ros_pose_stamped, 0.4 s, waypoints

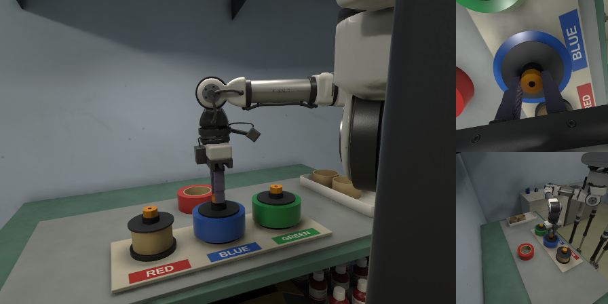R 647 13 915, 0 -1 -100, -98 21 0, 27. Base. Camera 87 255 1140, 88 -42 -21, -44 -90 -4
pose: {position: {x: 0.6474, y: 0.0133, z: 0.9152}, orientation: {x: 0.627, y: -0.779, z: 0.003, w: 0.002}}
gripper: {position: 0.0267}
base: {forward: 0.0000, left: 0.0000, turn_left: 0.000}

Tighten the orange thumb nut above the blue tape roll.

pose: {position: {x: 0.6467, y: 0.0126, z: 0.9152}, orientation: {x: 0.222, y: -0.975, z: 0.001, w: -0.002}}
gripper: {position: 0.0000}
base: {forward: -0.0001, left: 0.0002, turn_left: 0.000}
